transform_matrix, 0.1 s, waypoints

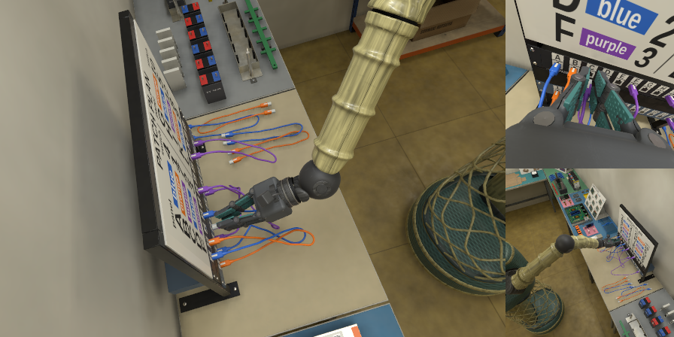R 1004 -246 1036, 93 -18 -33, -19 -98 0, 13. Base. Camera 981 39 1757, -11 -46 -88, -89 43 -12
matrix: 0.326 -0.190 0.926 1.004 -0.062 -0.982 -0.180 -0.246 0.943 0.001 -0.332 1.036; gripper: 0.013
base: 0.000 0.000 0.000

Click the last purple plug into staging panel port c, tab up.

matrix: 0.326 -0.198 0.924 1.008 -0.066 -0.980 -0.187 -0.246 0.943 0.000 -0.332 1.038; gripper: 0.000
